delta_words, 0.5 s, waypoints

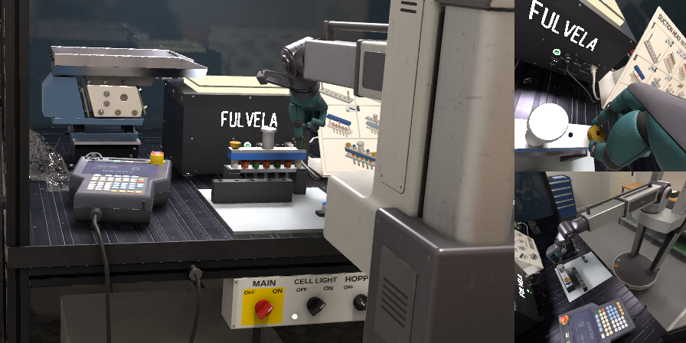R 119 381 1894, 1 100 0, 24 0 97, 2, tips 11 32 122, 21 63 123, 7 35 80, -8 31 74, -18 32 64. Base. Camera 509, 1 23 97, 100 -6 0

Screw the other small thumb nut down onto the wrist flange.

R right 0 open 7t508495499i494506500m500500500r500500500l500500500 B500500500
